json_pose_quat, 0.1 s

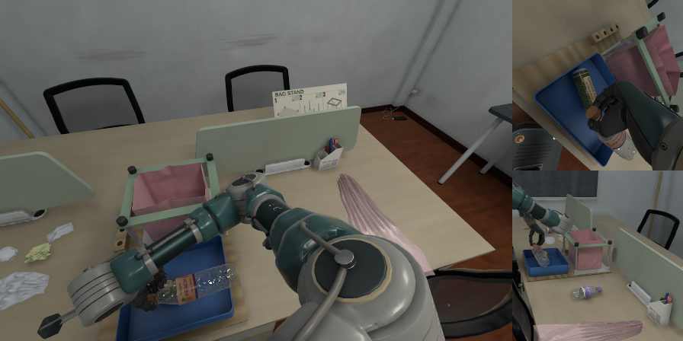R 411 -16 899, -32 -5 -95, 89 -36 -28, 23, tips 15 25 125, 21 65 126, 4 61 125, -13 62 121, -27 59 109. Base. Head -50 45. Camera 106 -65 1513, 45 -54 -71, -76 -64 0
{"arm": {"position": [0.411, -0.016, 0.899], "rotation": [0.072, -0.813, -0.559, 0.147], "gripper": 0.023, "thumb": [0.015, 0.025, 0.125], "index": [0.021, 0.065, 0.126], "middle": [0.004, 0.061, 0.125], "ring": [-0.013, 0.062, 0.121], "little": [-0.027, 0.059, 0.109]}, "base": [0.000, 0.000, 0.000], "head": [-0.870, 0.785]}

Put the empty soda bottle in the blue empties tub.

{"arm": {"position": [0.429, 0.034, 0.891], "rotation": [0.078, -0.850, -0.500, 0.146], "gripper": 0.008, "thumb": [0.017, 0.042, 0.120], "index": [0.020, 0.053, 0.122], "middle": [0.005, 0.057, 0.124]}, "head": [-0.869, 0.786]}
